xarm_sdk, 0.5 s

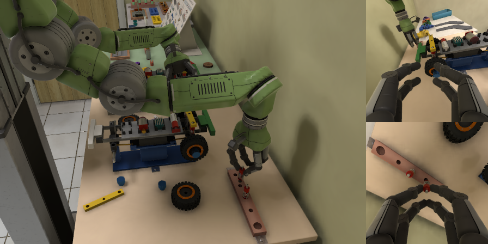R 555 -230 80, -1 3 -100, -59 81 3, 9, tips 18 -13 146, 18 13 145, -18 4 147, -18 -6 146. L 441 80 161, 12 -90 -42, -97 0 -26, 26, tips 18 21 147, 18 -21 146, -18 -21 147, -18 21 146. Base. Camera 281 -809 670, 14 80 -58, 99 -17 0
right.set_servo_cartesian([555.4, -230.4, 80.5, 178.5, 0.7, -144.0])
right.set_gripper_position(64)
right.move_thumb(18.5, -12.9, 145.8)
right.move_index(18.4, 12.5, 145.2)
right.move_middle(-18.4, 3.9, 146.5)
right.move_ring(-18.4, -6.2, 146.3)
left.set_servo_cartesian([440.8, 79.6, 161.3, -148.3, -60.3, -118.0])
left.set_gripper_position(174)
left.move_thumb(18.1, 21.1, 146.9)
left.move_index(18.4, -20.7, 146.4)
left.move_middle(-18.4, -20.9, 147.0)
left.move_ring(-18.4, 20.9, 146.3)
base.move(0.0, 0.0, 0.0)

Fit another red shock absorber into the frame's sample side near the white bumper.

right.set_servo_cartesian([506.4, -198.5, 199.6, 178.4, 0.6, -142.6])
right.set_gripper_position(0)
right.move_thumb(18.7, 2.7, 138.8)
right.move_index(18.4, -8.4, 134.9)
right.move_middle(-18.4, -20.5, 132.0)
right.move_ring(-18.4, 17.9, 132.8)
left.set_servo_cartesian([440.5, 79.7, 161.5, -148.3, -60.3, -118.0])
left.move_index(18.4, -20.1, 146.5)
left.move_middle(-18.4, -20.8, 147.0)
left.move_ring(-18.4, 21.0, 146.3)
